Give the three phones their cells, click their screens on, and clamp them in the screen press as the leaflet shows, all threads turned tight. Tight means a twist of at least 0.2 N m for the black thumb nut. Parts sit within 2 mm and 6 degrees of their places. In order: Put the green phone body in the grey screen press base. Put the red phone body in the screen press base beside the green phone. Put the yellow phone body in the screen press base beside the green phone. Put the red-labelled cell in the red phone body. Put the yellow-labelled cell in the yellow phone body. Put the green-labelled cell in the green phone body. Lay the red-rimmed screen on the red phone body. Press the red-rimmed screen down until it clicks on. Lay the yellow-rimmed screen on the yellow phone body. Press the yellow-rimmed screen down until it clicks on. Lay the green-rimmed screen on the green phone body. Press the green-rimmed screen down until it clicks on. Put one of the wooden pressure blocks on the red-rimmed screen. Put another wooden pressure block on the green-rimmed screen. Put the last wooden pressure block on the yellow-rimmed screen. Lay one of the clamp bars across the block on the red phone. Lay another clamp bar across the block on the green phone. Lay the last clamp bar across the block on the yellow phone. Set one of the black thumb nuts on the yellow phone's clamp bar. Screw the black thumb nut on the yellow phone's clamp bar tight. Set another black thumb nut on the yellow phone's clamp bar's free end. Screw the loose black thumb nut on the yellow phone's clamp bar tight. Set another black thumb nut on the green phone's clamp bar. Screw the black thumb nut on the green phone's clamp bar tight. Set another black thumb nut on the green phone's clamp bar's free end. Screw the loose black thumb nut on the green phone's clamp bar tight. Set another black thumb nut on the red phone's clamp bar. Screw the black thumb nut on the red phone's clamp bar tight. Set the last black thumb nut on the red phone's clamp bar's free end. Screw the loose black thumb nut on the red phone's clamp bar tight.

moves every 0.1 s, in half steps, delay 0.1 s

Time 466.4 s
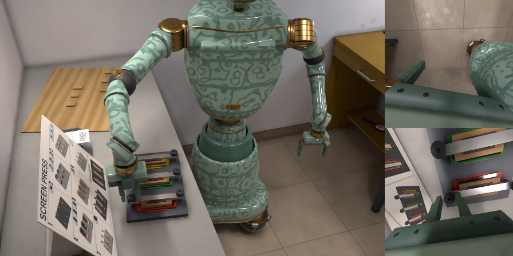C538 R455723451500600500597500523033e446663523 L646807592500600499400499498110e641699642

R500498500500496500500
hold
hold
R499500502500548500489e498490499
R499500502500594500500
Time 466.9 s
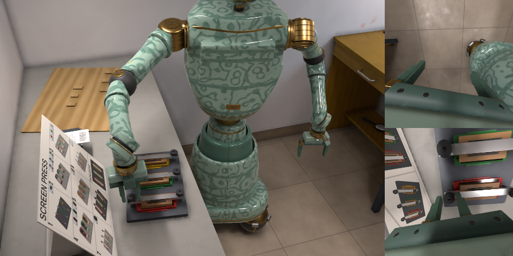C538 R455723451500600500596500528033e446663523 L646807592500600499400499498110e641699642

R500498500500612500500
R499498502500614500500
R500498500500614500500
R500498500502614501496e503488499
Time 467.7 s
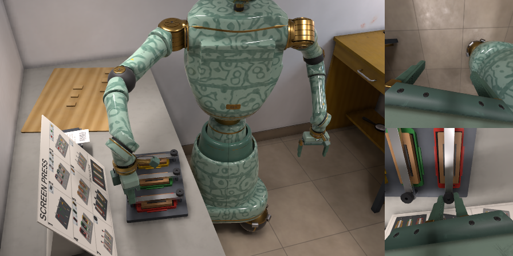C538 R455723451500600500516500401024e445659523 L646807592500600499400499498110e641698642

R500498500502614501500
R500498500502614501500
R500498500500614500500
R501498498499614502500
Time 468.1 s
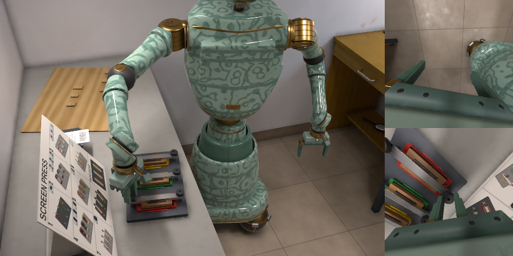C538 R455723451500600500437500422024e445657522 L646807592500600499400499498110e641699642

R501498498499614502500e502486496
R500498500500614500500
R500498500500614500500
R500498500500614500500
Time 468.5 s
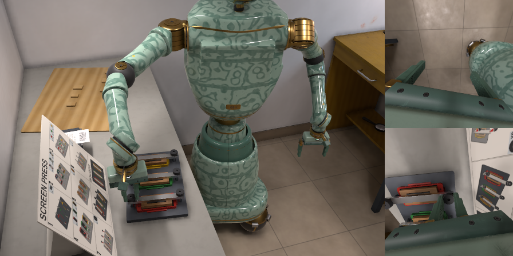C538 R455723451500600500400500494024e446655522 L646807592500600499400499498110e641699642

R500498500502614501500e506486497
R500498500502614501500
R500498500502614501500
R500498500500614500500
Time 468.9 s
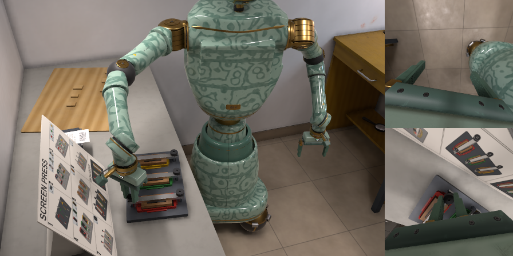C538 R455723451500600500422500563024e446653521 L646807592500600499400499498110e641699642

R500498500501614503500e507482499
R500498500501614503500
R500498500502614501500
R500498500500602500510
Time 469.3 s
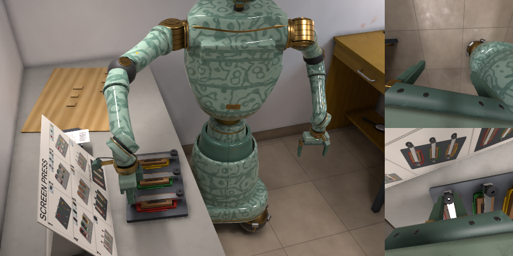C538 R455723451500600500494500600024e447650521 L646807592500600499400500498110e641698642

R500500500500534500507
R500500500500458500500
R502500501500420500500
R499498502498412499500e495504502
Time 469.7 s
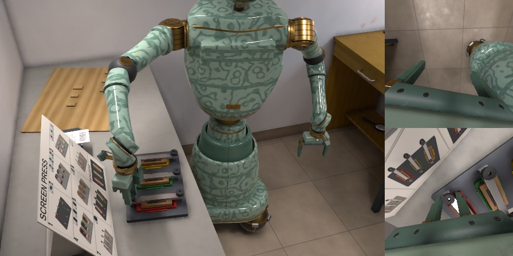C538 R455723451500600500520500598033e448650521 L646807592500600499400499498110e641698642

R499498502498412499500
R499498502500424500488
R500500500500486500500
R500500500500554500500
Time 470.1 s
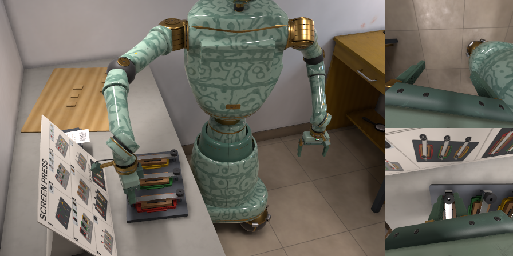C538 R455723451500600500460500591025e447651521 L646807592500600499400499498110e641698642

R502500501500588500500
R502500501502588501494
R500500500502556501500
R499500502500524500500
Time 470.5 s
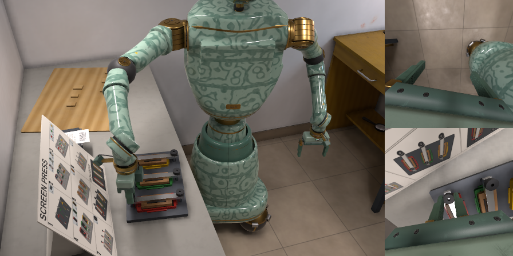C538 R455723451500600500512500599024e447651521 L646807592500600499400499498110e641698642

hold
hold
R500500500500534500500e506488497
R500500500500560500500
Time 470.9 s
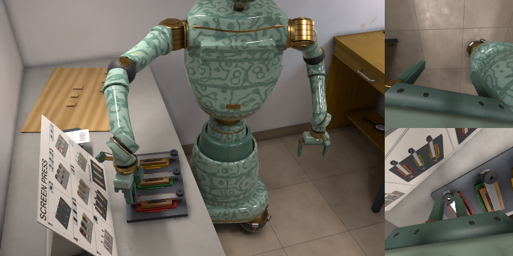C538 R455723451500600500519500598025e447649521 L646807592500600499400499498110e641698642

R499500502502546501500
R499500502502518501510
R500500500500504500507
hold
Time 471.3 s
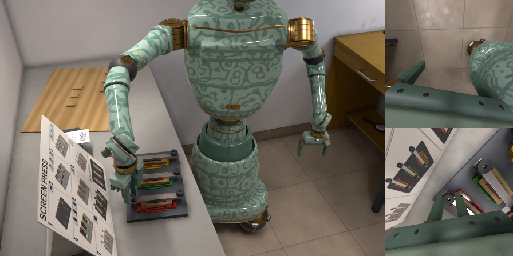C538 R455723451500600500544500590035e448649521 L646807592500600499400500498110e641698642

hold
hold
hold
R499486502
R499470502500498500528
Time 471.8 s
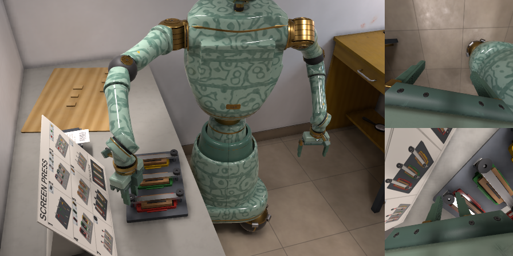C538 R455722451500600500544500590032e448648521 L646807592500600499400499498110e641698642

R501444503500486500500
R503426504500472500500
R502420513500456500500
R504424523500444500500
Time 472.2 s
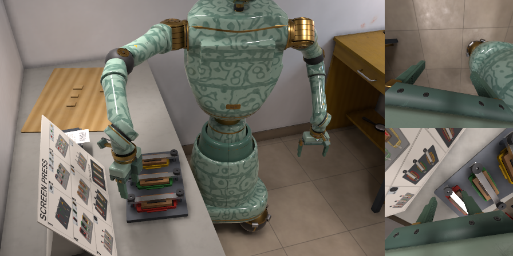C538 R456709452500600500526500597060e445641523 L646807592499600499400499498110e641698642

R508434536500438500500
R510448549500436500500
R512464561501436498500
R515476569501436498500
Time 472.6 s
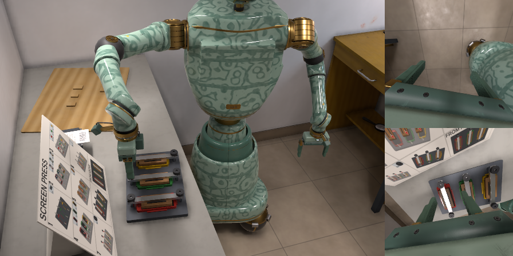C538 R457698460500600499486501599060e438636529 L646807592499600499400499498110e641698642

R514484574503442499500
R515488572502452501500
R513494555502468501500
R509496537501480498500e485492519
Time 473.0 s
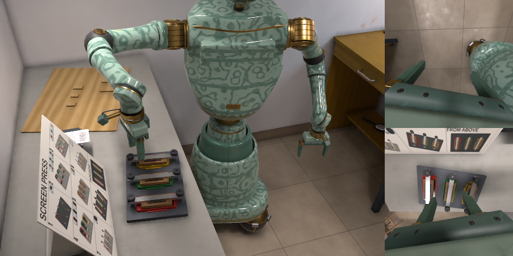C538 R460695475499600499449501586060e428635538 L646807592500600499400499498110e641698642

R504498518e492494510
R501500507
hold
hold
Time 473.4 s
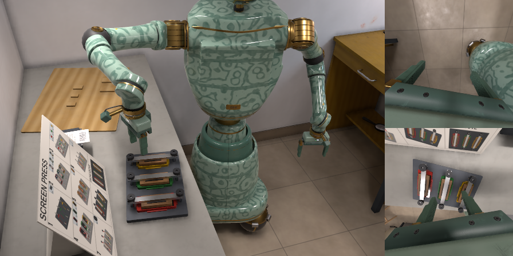C538 R461694478500600499444501583060e425634541 L646807592500600499400500498110e641699642

hold
hold
hold
hold
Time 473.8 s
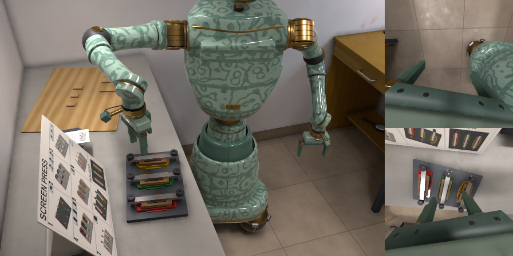C538 R461694478500600500444501583060e425634541 L646807592500600499400500498110e641699642

hold
hold
hold
hold
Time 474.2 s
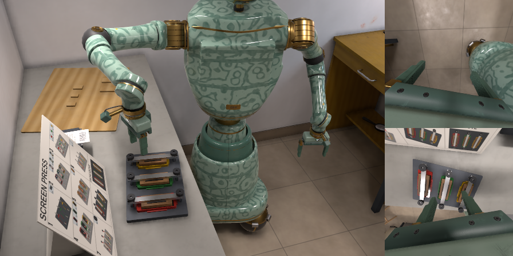C538 R461694478500600500444501583060e425634541 L646807592500600499400500498110e641699642

hold
hold
hold
hold
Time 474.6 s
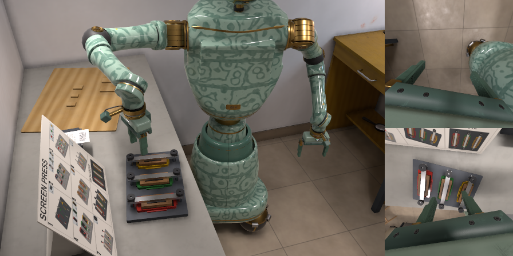C538 R461694478500600500444501583060e425634541 L646807592500600499400500498110e641699642

done
